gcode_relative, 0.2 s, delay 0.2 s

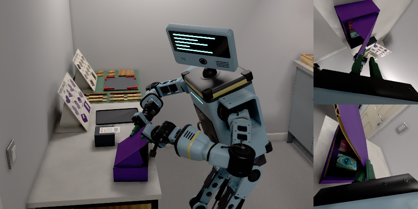R 464 -66 135, 65 65 -39, 59 -10 80, 6. L 447 165 227, 22 -83 -52, 74 -20 64, 22. Base. Camera 761 1591 969, -23 -90 -37, -97 25 -1

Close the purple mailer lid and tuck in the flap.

T1 G91 G1 X0.0 Y0.0 Z0.0 A0.0 B0.0 C0.0 S0.0
T2 G91 G1 X-2.4 Y-50.8 Z4.8 A0.0 B0.0 C0.0 S22.1
